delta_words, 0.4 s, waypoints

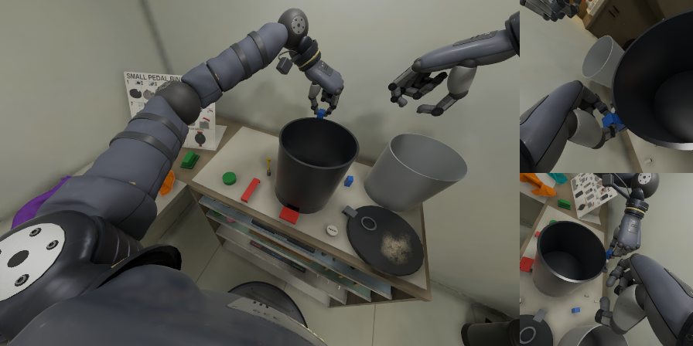R 302 193 321, 0 100 0, -68 0 73, 9, tips 17 30 106, 18 64 108, 7 44 74, -10 40 66, -21 39 59. L 187 288 475, 13 98 14, -90 6 44, 4, tips 16 -33 124, 16 -60 125, 6 -45 62, -10 -43 56, -22 -42 51. Base. Camera 544, 0 77 63, 100 0 0

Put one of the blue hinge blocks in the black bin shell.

R right 0 close 1t500500500i500500500m500500499r500500500l500500500 L down 1 open 6t500505500i500496500m500500500r500500500l500500500 B500500500
